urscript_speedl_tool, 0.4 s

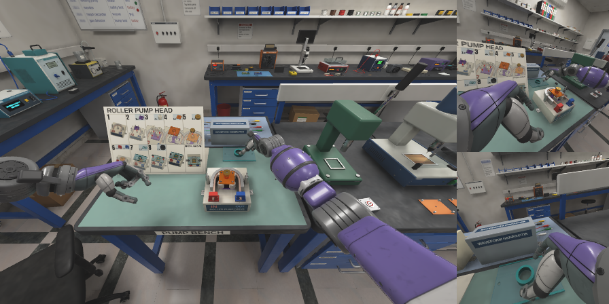R 78 480 573, -58 76 28, 44 0 90, 40, tips 15 9 124, 15 85 125, 6 44 74, -10 40 66. L -248 361 248, 68 71 -18, -25 0 -97, 26, tips 15 -19 125, 15 -75 125, 6 -43 74, -10 -41 66. Base. Head 0 41. Camera 546, 0 66 75, 100 0 0

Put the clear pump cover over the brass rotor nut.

speedl(in_tool([-0.003, 0.021, 0.047, -0.04, 0.00, 0.05]), a=5) # right
rq_move(148) # right
set_thumb([0.000, 0.000, 0.000]) # right
set_index([0.000, 0.000, 0.000]) # right
set_middle([0.000, 0.000, 0.000]) # right
set_ring([0.000, 0.000, 0.000]) # right
speedl(in_tool([0.000, 0.000, 0.000, 0.00, 0.00, 0.00]), a=5) # left
rq_move(185) # left
set_thumb([0.000, 0.000, 0.000]) # left
set_index([0.000, 0.000, 0.000]) # left
set_middle([0.000, 0.000, 0.000]) # left
set_ring([0.000, 0.000, 0.000]) # left
set_base([0.000, 0.000, 0.000])
set_head([0.00, 0.00])
